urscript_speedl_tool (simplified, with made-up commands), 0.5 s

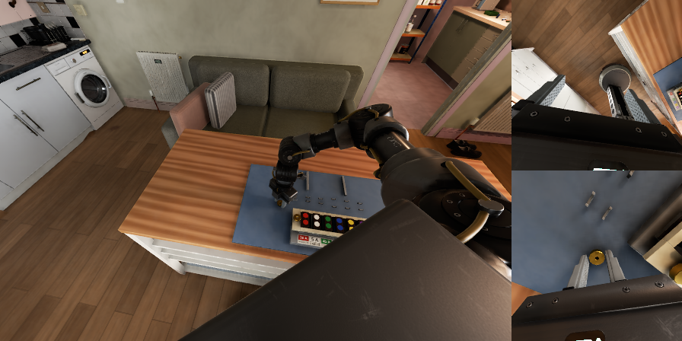R 107 711 422, -1 100 -1, 64 0 -77, 32. L -577 173 79, 0 100 0, 88 0 48, 110. Base. Head -29 50. Camera 740, 0 76 64, 100 0 0

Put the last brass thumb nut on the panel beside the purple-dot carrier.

right: speedl(in_tool([0.000, 0.003, -0.030, 0.00, 0.00, 0.00]), a=5)
right: rq_move(252)
left: speedl(in_tool([0.000, 0.000, 0.000, 0.00, 0.00, 0.00]), a=5)
left: rq_move(0)
set_base([0.000, 0.000, 0.000])
set_head([0.00, 0.00])
